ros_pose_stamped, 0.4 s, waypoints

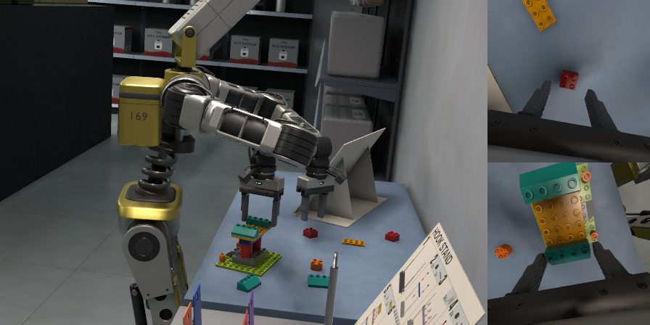R 265 -95 106, 0 -1 -100, -90 44 -1, 74. L 443 86 68, 0 0 -100, -83 -56 0, 55. Base. Camera 90 -1806 675, 7 97 -23, 100 -5 7
right_pose: {position: {x: 0.2650, y: -0.0953, z: 0.1065}, orientation: {x: -0.530, y: 0.848, z: -0.004, w: 0.000}}
right_gripper: {position: 0.0743}
left_pose: {position: {x: 0.4430, y: 0.0863, z: 0.0682}, orientation: {x: 0.882, y: -0.471, z: 0.001, w: 0.001}}
left_gripper: {position: 0.0553}
base: {forward: 0.0000, left: 0.0000, turn_left: 0.000}

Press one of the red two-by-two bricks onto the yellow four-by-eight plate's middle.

right_pose: {position: {x: 0.2659, y: -0.0961, z: 0.1277}, orientation: {x: -0.526, y: 0.850, z: 0.000, w: -0.006}}
left_pose: {position: {x: 0.4422, y: 0.0866, z: 0.0527}, orientation: {x: 0.882, y: -0.471, z: 0.001, w: 0.000}}
base: {forward: 0.0000, left: -0.0001, turn_left: 0.000}
